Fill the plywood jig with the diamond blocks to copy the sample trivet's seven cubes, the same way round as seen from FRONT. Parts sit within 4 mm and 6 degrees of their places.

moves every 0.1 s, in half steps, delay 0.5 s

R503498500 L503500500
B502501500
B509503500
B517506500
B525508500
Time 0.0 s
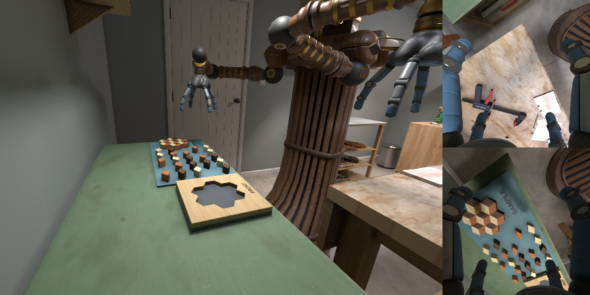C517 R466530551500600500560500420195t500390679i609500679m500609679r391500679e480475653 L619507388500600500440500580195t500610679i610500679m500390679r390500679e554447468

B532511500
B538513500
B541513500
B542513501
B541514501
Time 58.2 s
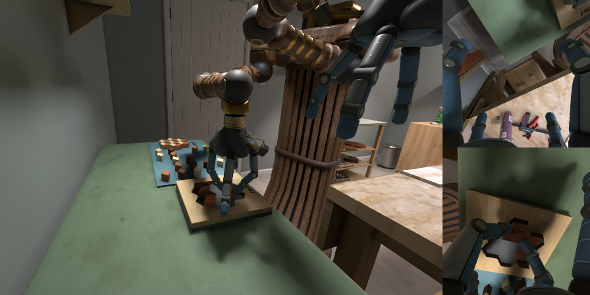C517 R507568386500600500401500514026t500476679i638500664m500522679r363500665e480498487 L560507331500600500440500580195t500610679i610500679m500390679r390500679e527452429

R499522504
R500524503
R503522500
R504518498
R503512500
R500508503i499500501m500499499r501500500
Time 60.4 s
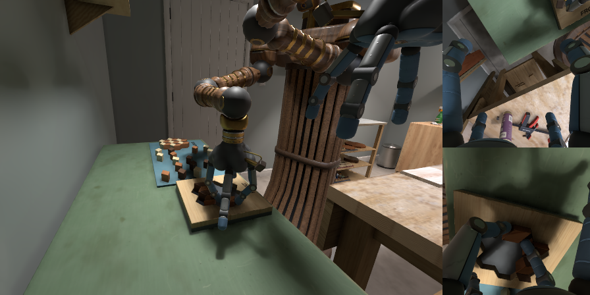C517 R507578386500600500401500514033t500473679i645500659m500526679r360500663e481503488 L560507331500600500440500580195t500610679i610500679m500390679r390500679e527452429

R492466531r499500499
R483484560501500498500
R477494585
R473498597e443518577
R473500600501498498500e446514579
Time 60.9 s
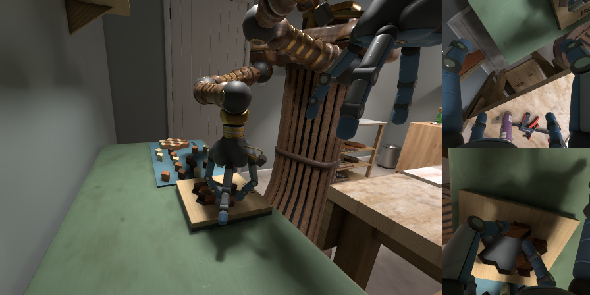C517 R507573387500600500401500514039t500471679i645500658m500529679r355500658e480501488 L560507331500600500440500580195t500610679i610500679m500390679r390500679e527452429

R475500601e450512580
R475500601503498500500e456516582
R473498600e461514583
R472500601503498500500e464510585
R472500601e469512589
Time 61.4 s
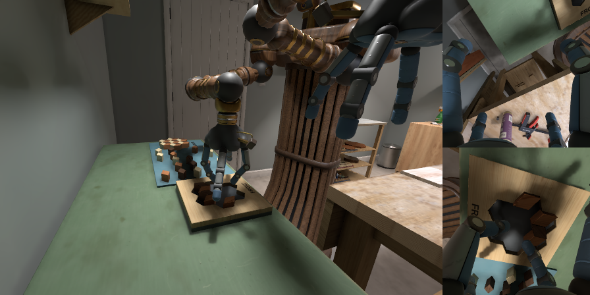C517 R502569404500600499401500514039t500471679i646500658m500529679r354500658e467502503 L560507331500600500440500580195t500610679i610500679m500390679r390500679e527451429

R473500600504498498500e473510590
R473502600e476508592
R473504600e481508593
R476508592503498500500e487510588
R479514579e493510577
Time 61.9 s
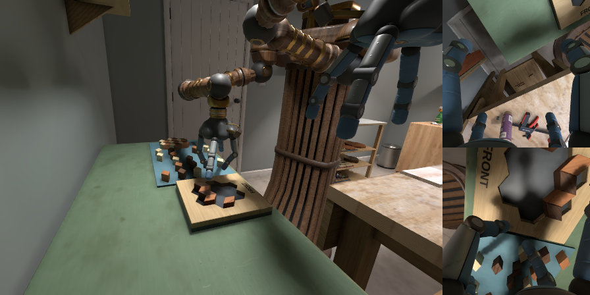C517 R494569431499600498401500512039t500471679i646500658m500529679r354500657e454505528 L560507331500600500440500580195t500610679i610500679m500390679r390500679e527452429

R485516556
R492514534
R496508515
R500502503
hold
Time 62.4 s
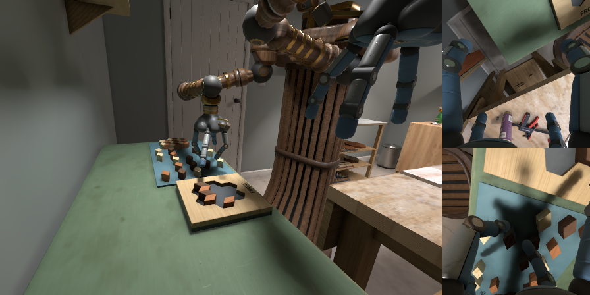C517 R487570458500600499401500511039t500471679i646500658m500529679r354500657e448508555 L560507332500600500440500580195t500610679i610500679m500390679r390500679e527452429

hold
hold
hold
hold
hold
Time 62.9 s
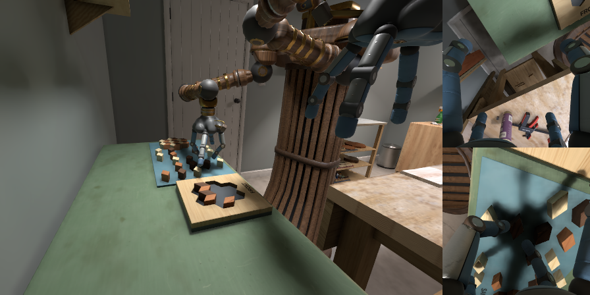C517 R484573467500600500401500510039t500471679i646500658m500529679r354500657e448510564 L560507332500600500440500580195t500610679i610500679m500390679r390500679e527452429

R503500500
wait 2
R502498501
R502502501500502500500
R500510503500504500500
R499518502499504502500
R500524500499504502500
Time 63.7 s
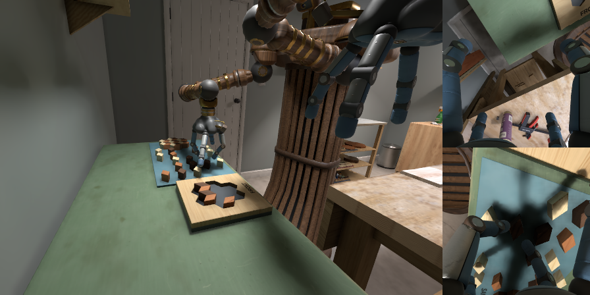C517 R484573466500600500401500510039t500471679i646500658m500529679r354500657e448510564 L560507332500600500440500580195t500610679i610500679m500390679r390500679e527452429

R502520501
R503512502
R502506501
hold
hold
hold
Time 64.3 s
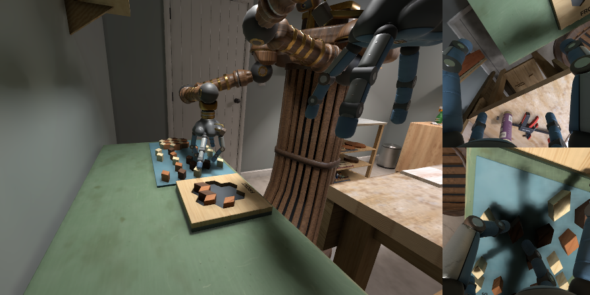C517 R484577466500600500401500513039t500471679i646500658m500529679r354500657e449512564 L560507332500600500440500580195t500610679i610500679m500390679r390500679e527452429

Rt500505500m500495500
hold
Rt500505500m500494500
Rt500505500m500494500
Rt500503500m500498500
Rt500502499i497500502m500497498r503500502
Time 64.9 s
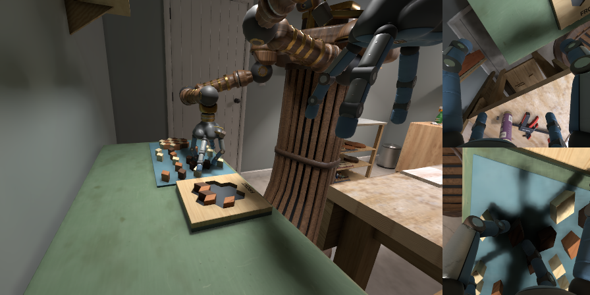C517 R484579467500600500401500514039t500471679i646500658m500529679r354500657e449513564 L560507332500600500440500580195t500610679i610500679m500390679r390500679e527452429

R502492501i495500505m500497498r505500505
R502480501t500503499i494500505m500495498r505500505
R502466501i495500504r506500505e494480495
R502454501i496500503r502500501e492472494
R505454494500496500500e494474485
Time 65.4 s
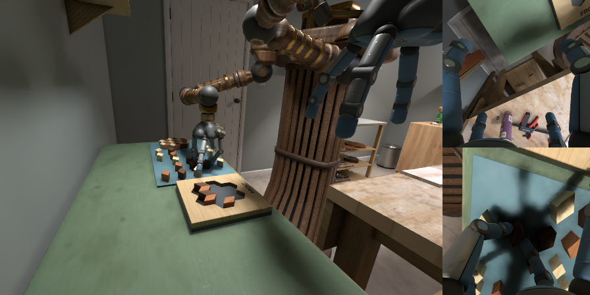C517 R484579467500600500401500514027t500477679i646500658m500523680r354500658e449513564 L560507332500600500440500580195t500610679i610500679m500390679r390500679e527452429

R509460482500492500500i498500501r502500501
R513470462501484498500
R518478436501474498500
R524486418500468500500e507478410
R527490413499466502500e512478407
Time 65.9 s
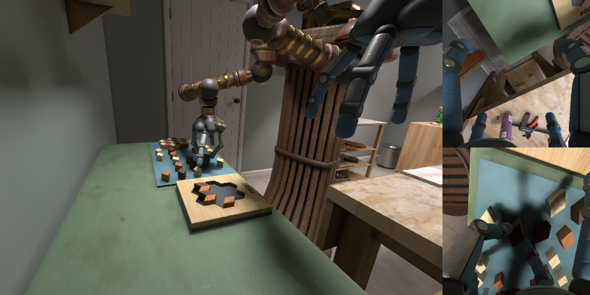C517 R484571466500600500401500513026t500477679i638500664m500523679r361500663e448509564 L560507332500600500440500580195t500610679i610500679m500390679r390500679e527452429

R527494413499464502500e518484409
R527496413497464500500e523486412
R527498413497464500500e527488413
R526500412497464500500e531488416
R526500412497464500500e535486416
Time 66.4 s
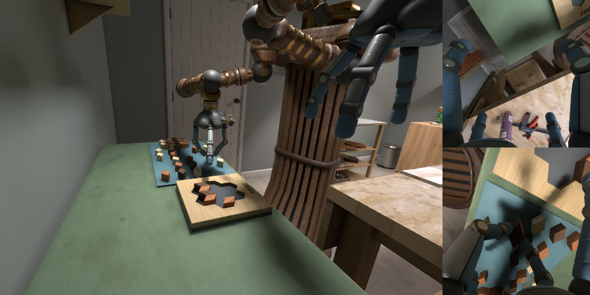C517 R489564450500600501400501491026t500477679i636500665m500523679r363500665e448503548 L560507332500600500440500580195t500610679i610500679m500390679r390500679e527452429

R525498414497464500500
R526498415497464500500
R526498415497464500500
R524502418497466500500e548490429
R521508426496470502500e548492436
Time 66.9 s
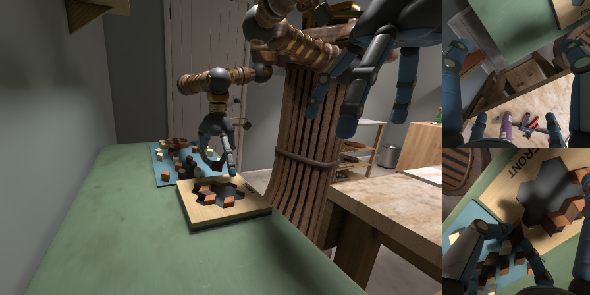C517 R496564425500600501410501457026t500477679i636500665m500523679r363500665e455499523 L560507332500600500440500580195t500610679i610500679m500390679r390500679e527452429

R516512442496476502500e541496448
R510514463497484500500
R503512482497492500500
hold
hold
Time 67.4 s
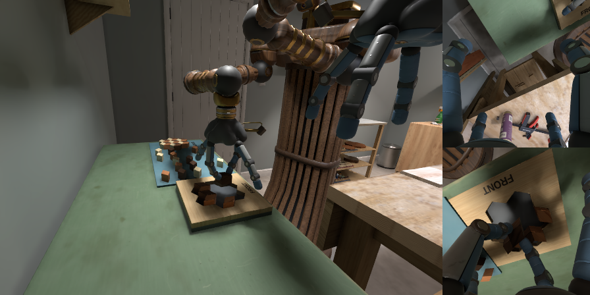C517 R503565401501600501430501429026t500477679i636500665m500523679r363500665e467495501 L560507331500600500440500580195t500610679i610500679m500390679r390500679e527452429

hold
hold
hold
hold
R499498504
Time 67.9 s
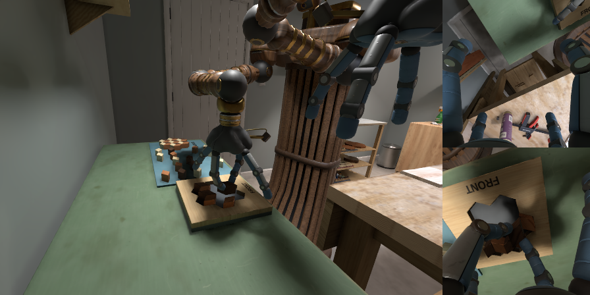C517 R505568393501600500438501422026t500477679i636500665m500523679r363500665e474495493 L560507331500600500440500580195t500610679i610500679m500390679r390500679e526452429

hold
hold
hold
R499504504
R500510507500500497500
R500516507
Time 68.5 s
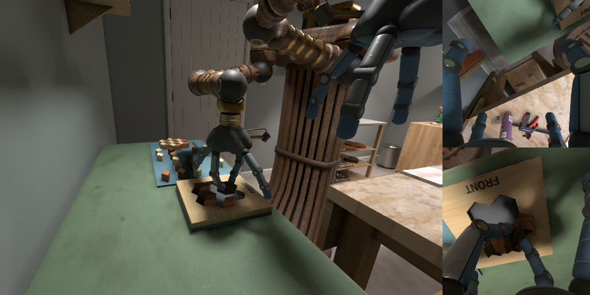C517 R505568393500600500438500422026t500477679i636500665m500523679r363500665e474495493 L560507331500600500440500580195t500610679i610500679m500390679r390500679e527452429

R499520504
R500522503
R500524503
R502522501
R501518498
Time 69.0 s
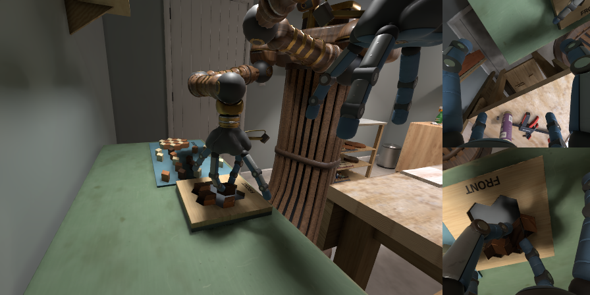C517 R505569394502600500438501422026t500477679i636500665m500523679r363500665e473496494 L560507331500600500440500580195t500610679i610500679m500390679r390500679e527452429

R500512500
R500508503m500497499
Rt500501500m500499500
Rt500499500m500501500
Rt500498500m500501500
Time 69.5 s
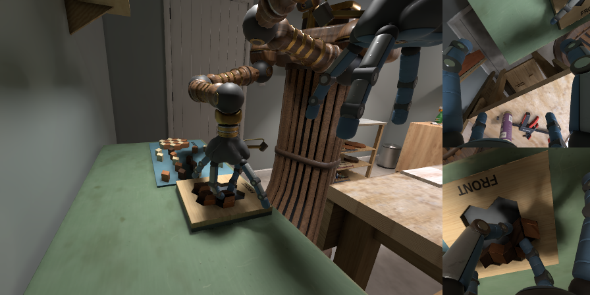C517 R504576393502600500438501422026t500477679i636500665m500523679r363500665e474500494 L560507331500600500440500580195t500610679i610500679m500390679r390500679e527452429

Rt500497500m500502500
Rt500497500m500503500
Rt500497500i501500499m500503500r499500499
R500498503i505500496m500502499r495500496
Ri507500495r493500495
Rt500500499r493500495
Ri505500497r496500497
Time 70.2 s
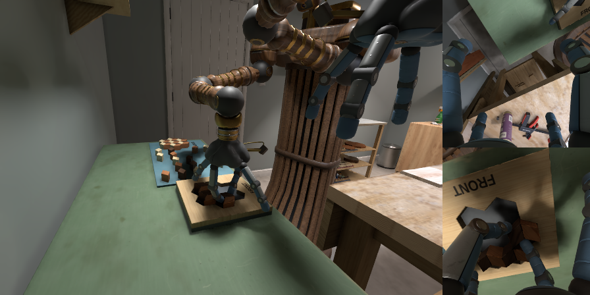C517 R504578393502600500438501422030t500475680i636500665m500525680r363500665e475501494 L560507331500600500440500580195t500610679i610500679m500390679r390500679e527452429

Rr498500498
Ri501500499
Ri501500499
hold
R500494503t500498500m500502500
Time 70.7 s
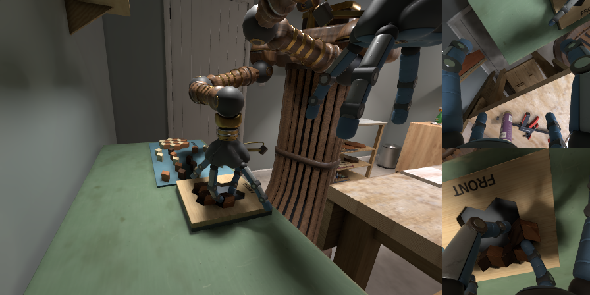C517 R504578393502600500438501422034t500473679i644500659m500527679r355500659e475501494 L560507331500600500440500580195t500610679i610500679m500390679r390500679e527452429

R500474503e499482494
R499454504
R492456514
R484468528500502500500
R469482552500504500500
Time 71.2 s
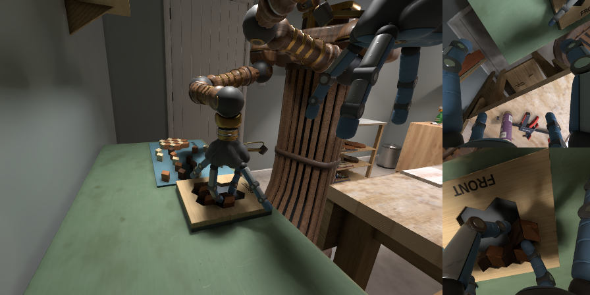C517 R504578393502600500438501422035t500473679i644500659m500527679r354500658e475501494 L560507331500600500440500580195t500610679i610500679m500390679r390500679e527452429

R455494571500506500500e454504558
R447500581501508498500e451504569
R447498585501508498500e453508577
R447498585500506500500e456508579
R447500585502506501500e461506578
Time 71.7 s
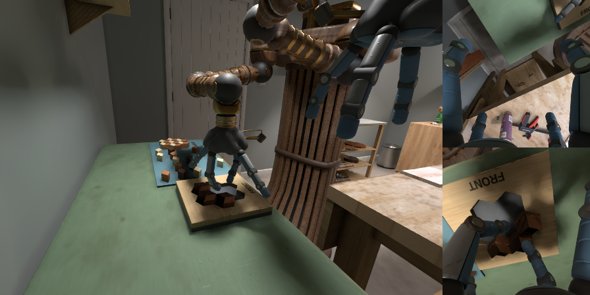C517 R502569397501600499437500422038t500471679i645500659m500529679r354500658e471497496 L560507331500600500440500580195t500610679i610500679m500390679r390500679e527452429

R447500585503506500500e466506579
R445498584503506500500e469506582
R445498584503508500500e473508582
R447500585503508500500e477504580
R447500585503506500500e481502583
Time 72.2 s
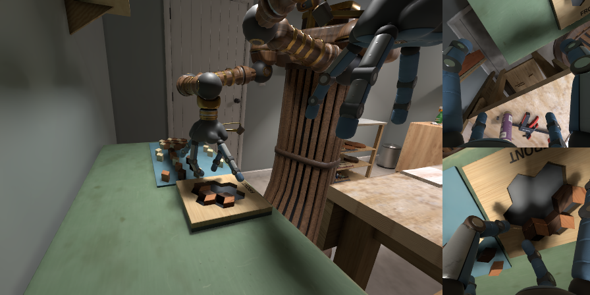C517 R487569420501600498432499427038t500471679i645500659m500529679r354500658e457498518 L560507332500600500440500580195t500610679i610500679m500390679r390500679e527452429

R445498584502506501500e485504584
R445498584502508501500e489504582
R446500582501508498500e492498581
R446500582501506498500e495496584
R448498583502506501500e499496582
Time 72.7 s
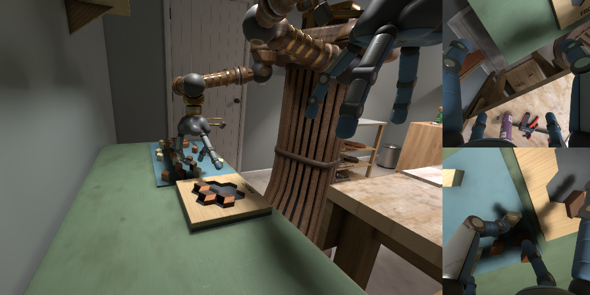C517 R471569443501600499427500432038t500471679i645500659m500529679r354500658e448499543 L560507332500600500440500580195t500610679i610500679m500390679r390500679e527451429

R448500583502508501500e503498580
R449502582502508501500
R451508576502506501500
R459512564502506501500
R471514546
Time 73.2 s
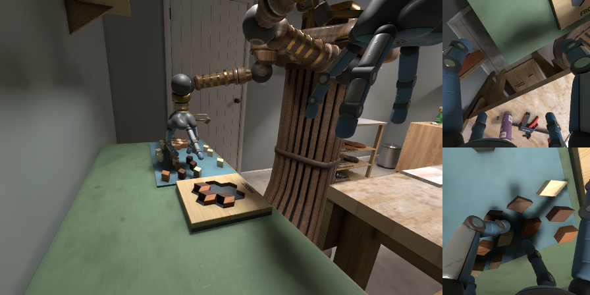C517 R456569466501600499423500436038t500471679i645500659m500529679r354500658e445499568 L560507332500600500440500580195t500610679i610500679m500390679r390500679e527452429

R484512528e504502518
R494508511e500498503
hold
R503498500500502500500
hold
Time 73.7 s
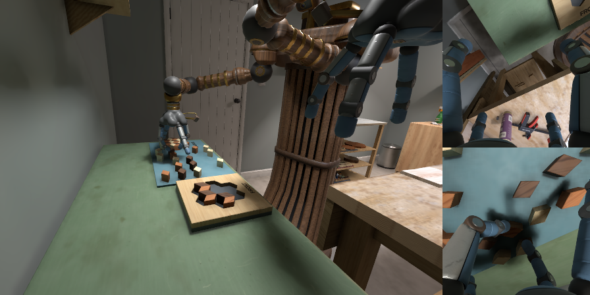C517 R442571486500600499419500441038t500471679i645500659m500529679r354500658e447500590 L560507332500600500440500580195t500610679i610500679m500390679r390500679e527452429

hold
R504506498500498500500
R504516498
R503522500
R503522500
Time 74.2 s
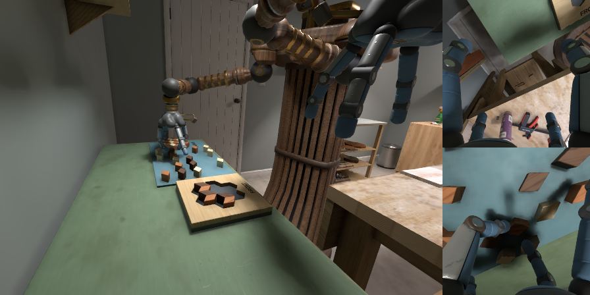C517 R441573489500600500418500442038t500471679i645500659m500529679r354500658e448500593 L560507332500600500440500580195t500610679i610500679m500390679r390500679e527451429

R503514500
R503506500
R502502501
hold
hold
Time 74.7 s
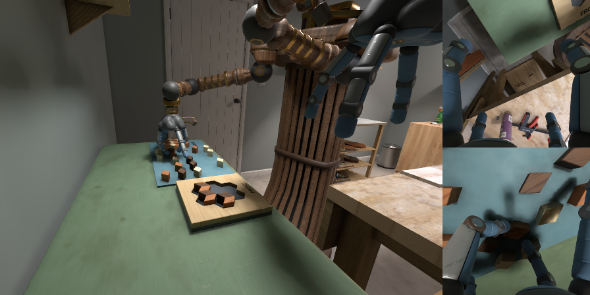C517 R441577489500600500419500441038t500471679i645500659m500529679r354500658e449502593 L560507332500600500440500580195t500610679i610500679m500390679r390500679e527451429

hold
hold
R503498500
R504498498
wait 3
Rt500505500m500495500
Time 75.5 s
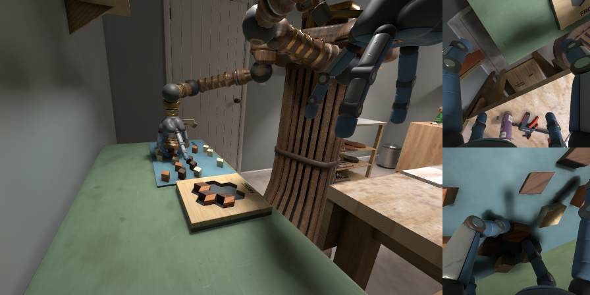C517 R441579489500600499419500441038t500471679i645500659m500529679r354500658e449504593 L560507332500600500440500580195t500610679i610500679m500390679r390500679e527451429

hold
Rt500505500m500495500
Rt500505500m500495500
Rt500502500m500498500
Rt500501499i499500500m500497498r503500502
R503492500i498500501r505500505
R503480500t500503499i498500502m500496499r506500505
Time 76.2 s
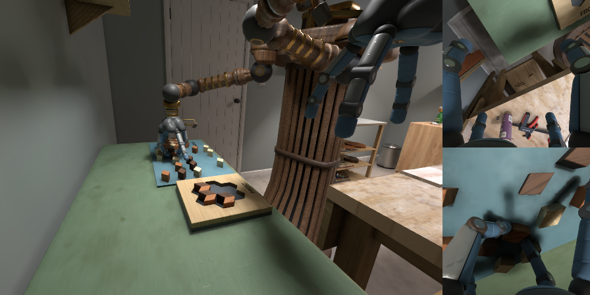C517 R441579488500600499419500441032t500475679i645500659m500526679r354500658e449504593 L560507332500600500440500580195t500610679i610500679m500390679r390500679e527451429

R503464500r506500505e493478492
R504452501i502500498r502500501
R508452493
R515460484501504498500
R528470463503510500500
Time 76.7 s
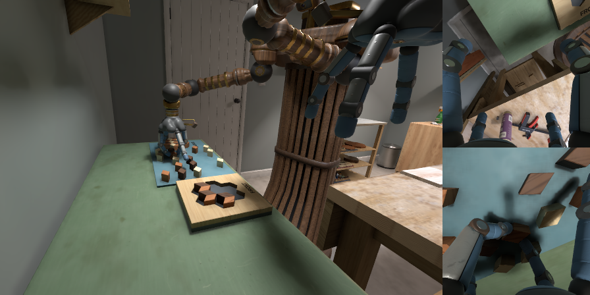C517 R441578488500600499419500441027t500477679i641500662m500523678r356500659e449504593 L560507332500600500440500580195t500610679i610500679m500390679r390500679e527451429

R544480438502514501500e487496430
R556486422500518500500e488498416
R561490415500520500500e491502411
R561494415500522500500e497506408
R562498417500522500500e502508404
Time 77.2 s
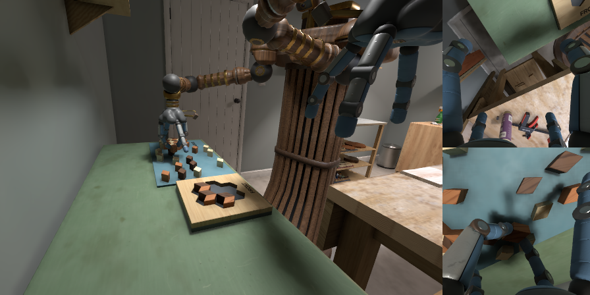C517 R442567487500600500418500443026t500477679i637500665m500523680r365500667e447498591 L560507332500600500440500580195t500610679i610500679m500390679r390500679e527451429

R562498417499520502500e506510405
R561498415497520500500e511508406
R559498417497520500500e515506406
R561498418499520502500e519506407
R561500418500520500500e524506408
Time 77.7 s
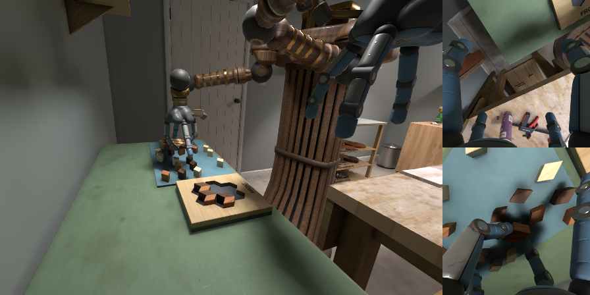C517 R457564466500600501409501458026t500477679i636500666m500523680r365500667e445497569 L560507332500600500440500580195t500610679i610500679m500390679r390500679e527452429

R559498417498522499500e528504409
R559498417497522500500e533502410
R558498419497520500500e537502410
R558498419497520500500e542504414
R561498418497520500500e546500415
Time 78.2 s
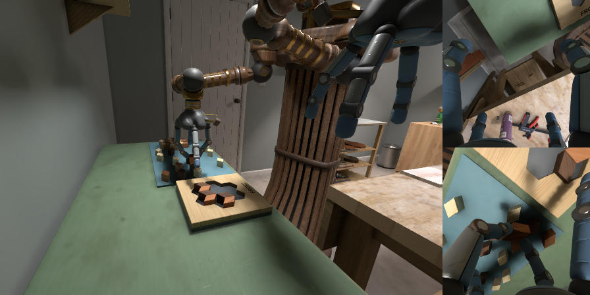C517 R473564442500600501403500478026t500477679i636500666m500523680r365500667e448499542 L560507332500600500440500580195t500610679i610500679m500390679r390500679e527452429

R557502423499520502500e549498417
R550506430499518502500e549504427
R539512444497514500500e541506446
R525514466496508502500
R511510486496504502500
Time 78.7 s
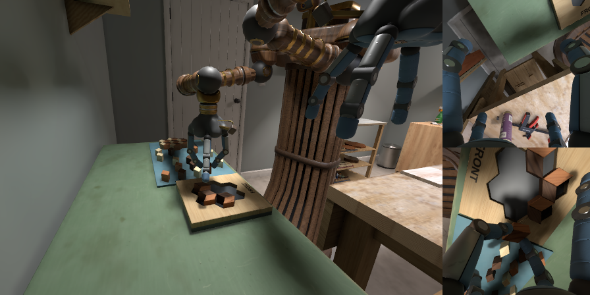C517 R489564418501600501400501499026t500478679i636500666m500523680r365500667e458499517 L560507331500600500440500580195t500610679i610500679m500390679r390500679e527451429

R502502497m500495498r494500495
hold
R500498503
hold
hold
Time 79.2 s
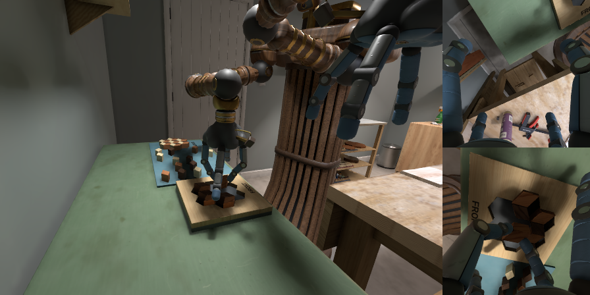C517 R502567400500600501401500514026t500477679i636500666m500523680r365500667e470499499 L560507331500600500440500580195t500610679i610500679m500390679r390500679e527452429

R499498504
R498498506
hold
hold
hold
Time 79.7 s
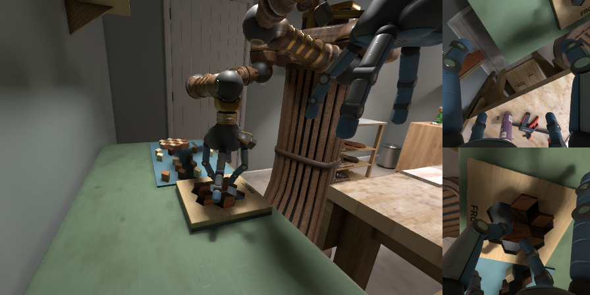C517 R502568400500600500401500514026t500477679i636500666m500522679r364500666e470499499 L560507331500600500440500580195t500610679i610500679m500390679r390500679e527452429

R498502506
R497508508
R498516506499500502500
R500520503
R500522503
R502524501
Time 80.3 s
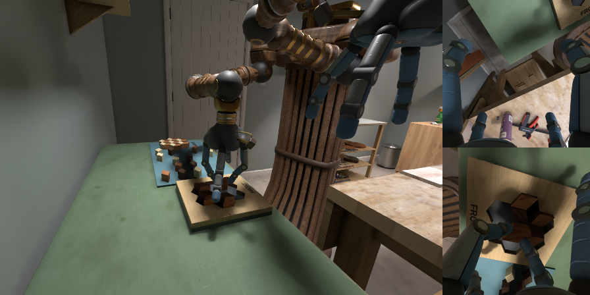C517 R502568400500600500401500514026t500477679i636500666m500522679r364500666e470499499 L560507331500600500440500580195t500610679i610500679m500390679r390500679e527452429

R500522500
R500518500
R502512501
R500508503t500502499i503500497m500497498r496500497
Rt500501500i501500499m500499500r499500499
